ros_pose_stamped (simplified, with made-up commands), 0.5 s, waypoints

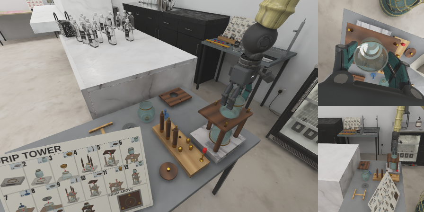R 454 -472 1028, 0 -1 -100, 45 89 -1, 77. Camera 480 78 1382, 39 -67 -64, -87 -50 0
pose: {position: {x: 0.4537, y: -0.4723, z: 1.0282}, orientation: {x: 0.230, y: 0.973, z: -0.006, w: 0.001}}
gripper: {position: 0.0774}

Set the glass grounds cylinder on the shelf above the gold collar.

pose: {position: {x: 0.4535, y: -0.4722, z: 1.0172}, orientation: {x: 0.230, y: 0.973, z: -0.006, w: 0.001}}
gripper: {position: 0.0676}
